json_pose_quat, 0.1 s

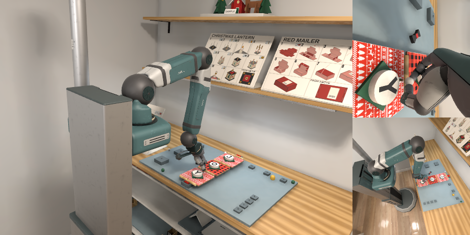R 479 -8 936, 24 -45 -86, 79 61 -9, 3, tips 18 34 107, 18 58 108, 7 44 65. Base. Camera -484 -718 1582, 68 66 -30, 71 -70 5
{"arm": {"position": [0.479, -0.008, 0.936], "rotation": [0.213, 0.414, 0.872, -0.155], "gripper": 0.003, "thumb": [0.018, 0.034, 0.107], "index": [0.018, 0.058, 0.108], "middle": [0.007, 0.044, 0.065]}, "base": [0.000, 0.000, 0.000]}

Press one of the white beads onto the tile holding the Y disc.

{"arm": {"gripper": 0.000, "thumb": [0.018, 0.036, 0.106], "index": [0.018, 0.055, 0.106], "middle": [0.007, 0.044, 0.067]}}
